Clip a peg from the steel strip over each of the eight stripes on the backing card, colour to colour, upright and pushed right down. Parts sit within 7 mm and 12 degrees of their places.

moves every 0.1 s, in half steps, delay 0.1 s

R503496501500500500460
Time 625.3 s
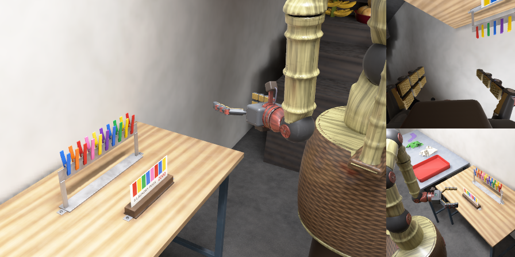C527 R533618519454516587411494454132e565503458

R498498501497500502460
R490500500492500503460
R480504499483500504500
R473506499474500508460
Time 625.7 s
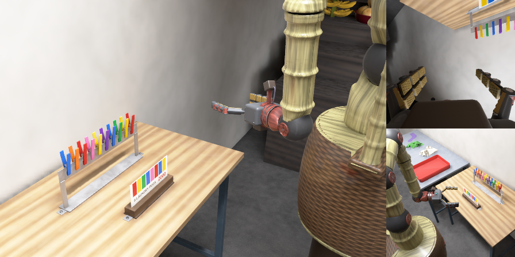C527 R531619519453518587412491454127e565502459

R470508501468502510460
R467510501465502509460
R463510499464502507460
R463508499464504507467
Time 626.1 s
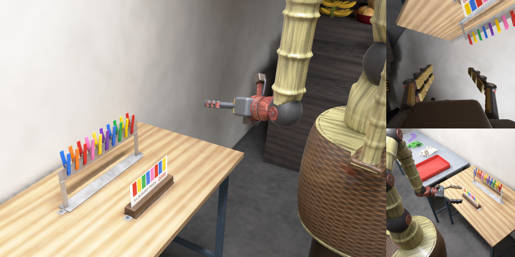C527 R523621519453535581412475459092e569494466

R461508500464506507500
R460510498464506507500
R461510500466506506500
R463508499465508505500
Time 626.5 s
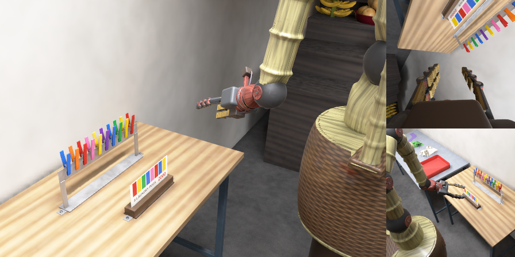C527 R514624519454552572412461472064e574488474

R463508499465508505500
R463508499465510505500
R463510499465512505500
R463510499465512502500
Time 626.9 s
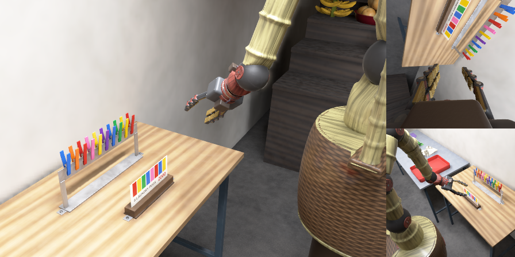C527 R505627518457568560412453490064e577484481

R461508500465512502500
R461508500467512501500
R463510499467514501500
R462508497467516501500
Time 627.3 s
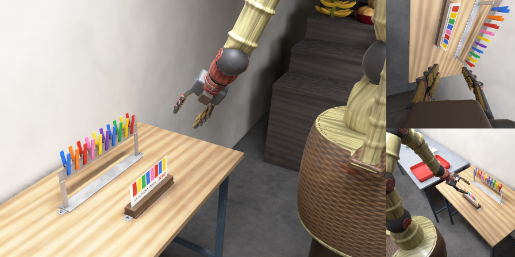C527 R496630518461581545413452511064e576482486

R464508498467516498500
R466508499469516497500
R467508498469514497500
R473508499473514496500
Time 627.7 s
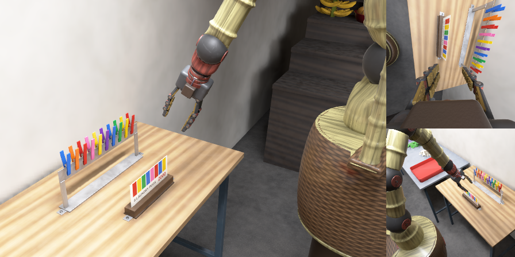C527 R488632518467590529415459532064e569482492

R476506500476512497500
R482504498482510498500
R486502497487508499500
hold
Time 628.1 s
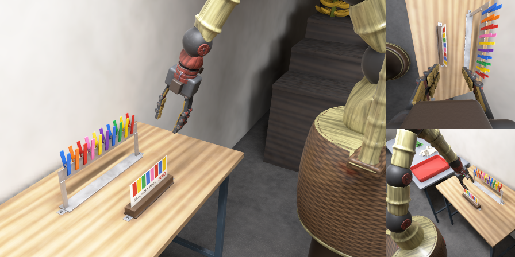C527 R482634518471594517417466545064e563482496

hold
hold
hold
hold
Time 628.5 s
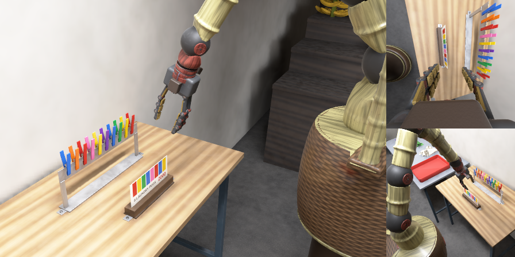C527 R481634517472594516418467546064e562483497

hold
hold
hold
R506494498
hold
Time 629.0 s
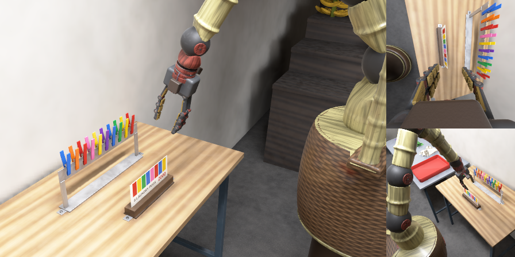C527 R481634517472595516418467547064e562483497

R504494499
hold
hold
R486500500
R466504499
